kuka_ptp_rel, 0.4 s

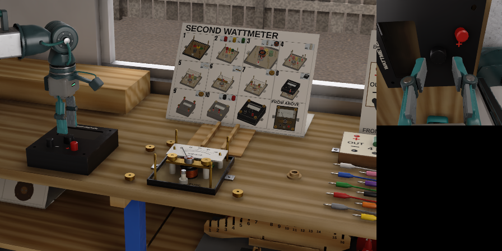R joints -44 89 96 96 0 -89 48, 521 451 100, 0 0 -100, -7 -100 0, 38. Torso joints 607. Base. Camera 1167 -916 702, -22 90 -38, 97 24 1

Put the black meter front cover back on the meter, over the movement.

PTP_REL {A1 -0.05, A2 -1.85, A3 0.8, A4 0.8, A5 0.00, A6 1.84, A7 0.05}
